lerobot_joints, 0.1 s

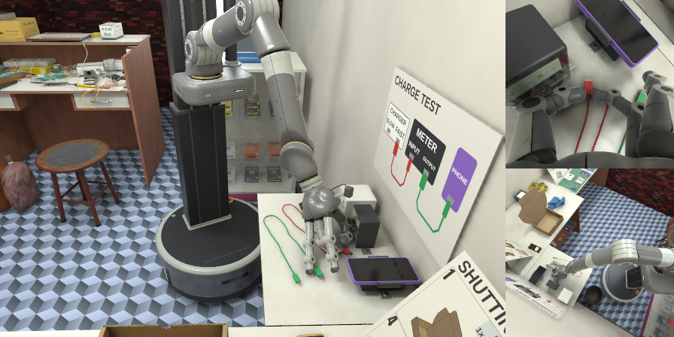R joints -7 62 -2 89 144 15 -80, 824 94 10, 64 16 -75, 39 -91 15, 8, tips 0 -19 158, 30 99 175, 0 13 160, -30 115 165. Torso joints 803. Base. Camera 1293 -398 644, -77 37 -52, 44 90 0
{"j1.pos": -6.6, "j2.pos": 61.6, "j3.pos": -2.3, "j4.pos": 88.6, "j5.pos": 144.2, "j6.pos": 15.4, "j7.pos": -80.3, "grip.pos": 6, "thumb_x.pos": 0.0, "thumb_y.pos": -18.8, "thumb_z.pos": 157.6, "index_x.pos": 30.3, "index_y.pos": 99.3, "index_z.pos": 174.7, "middle_x.pos": 0.0, "middle_y.pos": 12.9, "middle_z.pos": 159.8, "ring_x.pos": -30.3, "ring_y.pos": 115.3, "ring_z.pos": 165.0, "t1.pos": 803.1, "forward.pos": 0.0, "left.pos": 0.0, "turn_left.pos": 0.0}

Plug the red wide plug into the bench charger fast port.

{"j1.pos": -5.4, "j2.pos": 61.9, "j3.pos": -1.0, "j4.pos": 88.4, "j5.pos": 143.2, "j6.pos": 15.3, "j7.pos": -80.1, "grip.pos": 0, "thumb_x.pos": 0.0, "thumb_y.pos": -4.3, "thumb_z.pos": 149.1, "index_x.pos": 30.3, "index_y.pos": 97.3, "index_z.pos": 175.7, "middle_x.pos": 0.0, "middle_y.pos": -9.1, "middle_z.pos": 145.9, "ring_x.pos": -30.3, "ring_y.pos": 107.8, "ring_z.pos": 170.5, "t1.pos": 802.9, "forward.pos": 0.0, "left.pos": 0.0, "turn_left.pos": 0.0}
